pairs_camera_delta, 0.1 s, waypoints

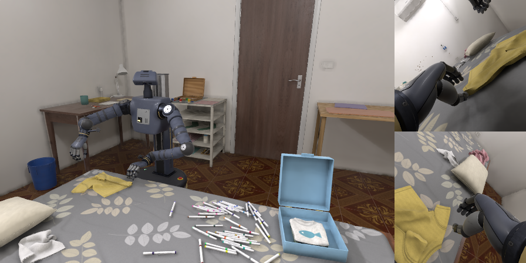R -744 170 1565, 1 95 30, -30 29 -91, 31, tips 15 24 124, 21 70 125, 4 70 125, -12 71 121, -28 73 109. L -445 308 1627, -31 89 -33, 45 44 78, 32, tips 15 -23 124, 21 -70 125, 4 -70 125, -12 -70 122, -28 -72 110. Base. Camera 791, 0 -96 -28

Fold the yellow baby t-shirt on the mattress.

R: position x=+0 y=+1 z=+0 grip=-1 thumb thumb_x=+0 thumb_y=+1 thumb_z=+0 index index_x=+0 index_y=+1 index_z=+0 middle middle_x=+0 middle_y=+0 middle_z=-1 ring ring_x=+0 ring_y=+1 ring_z=+0 little little_x=+0 little_y=+1 little_z=+0 | L: position x=+8 y=-24 z=+9 rotation rx=+0.4 ry=+0.0 rz=+0.2 grip=+1 thumb thumb_x=+0 thumb_y=+0 thumb_z=+0 index index_x=+0 index_y=+0 index_z=+0 middle middle_x=+0 middle_y=+0 middle_z=+0 ring ring_x=+0 ring_y=+0 ring_z=+0 little little_x=+1 little_y=+0 little_z=+0 | base forward=+0 left=+0 turn_left=+0.0
